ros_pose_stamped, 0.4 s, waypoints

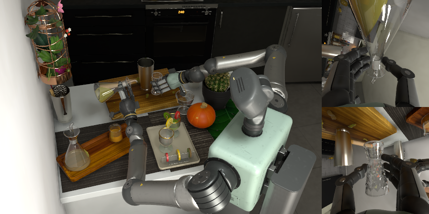R 669 -333 212, 85 17 -50, -20 98 1, 32, tips 0 -25 145, 23 22 146, 0 25 147, -23 23 146. L 741 -152 273, 73 -57 38, -4 52 85, 25, tips 0 24 145, 23 -25 147, 0 -19 146, -23 -20 146. Base. Camera -203 923 1403, 42 -62 -66, -82 -57 2
right_pose: {position: {x: 0.6692, y: -0.3335, z: 0.2118}, orientation: {x: -0.083, y: 0.862, z: 0.054, w: 0.497}}
right_gripper: {position: 0.0322}
right_thumb: {thumb_x: 0.0000, thumb_y: -0.0252, thumb_z: 0.1445}
right_index: {index_x: 0.0230, index_y: 0.0222, index_z: 0.1464}
right_middle: {middle_x: 0.0000, middle_y: 0.0247, middle_z: 0.1465}
right_ring: {ring_x: -0.0230, ring_y: 0.0226, ring_z: 0.1464}
left_pose: {position: {x: 0.7414, y: -0.1525, z: 0.2727}, orientation: {x: 0.443, y: 0.338, z: 0.209, w: 0.804}}
left_gripper: {position: 0.0249}
left_thumb: {thumb_x: 0.0000, thumb_y: 0.0241, thumb_z: 0.1447}
left_index: {index_x: 0.0230, index_y: -0.0248, index_z: 0.1465}
left_middle: {middle_x: 0.0000, middle_y: -0.0185, middle_z: 0.1464}
left_ring: {ring_x: -0.0230, ring_y: -0.0201, ring_z: 0.1465}
base: {forward: 0.0000, left: 0.0000, turn_left: 0.000}

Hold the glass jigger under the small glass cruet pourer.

right_pose: {position: {x: 0.6479, y: -0.2772, z: 0.2194}, orientation: {x: -0.116, y: 0.858, z: 0.073, w: 0.495}}
right_gripper: {position: 0.0172}
right_thumb: {thumb_x: 0.0000, thumb_y: -0.0089, thumb_z: 0.1390}
right_index: {index_x: 0.0230, index_y: 0.0142, index_z: 0.1438}
right_middle: {middle_x: 0.0000, middle_y: 0.0156, middle_z: 0.1439}
right_ring: {ring_x: -0.0230, ring_y: 0.0146, ring_z: 0.1440}
left_pose: {position: {x: 0.7214, y: -0.2028, z: 0.2964}, orientation: {x: 0.485, y: 0.252, z: 0.262, w: 0.795}}
left_gripper: {position: 0.0102}
left_thumb: {thumb_x: 0.0000, thumb_y: 0.0080, thumb_z: 0.1392}
left_index: {index_x: 0.0230, index_y: -0.0145, index_z: 0.1438}
left_middle: {middle_x: 0.0000, middle_y: -0.0099, middle_z: 0.1436}
left_ring: {ring_x: -0.0230, ring_y: -0.0109, ring_z: 0.1439}
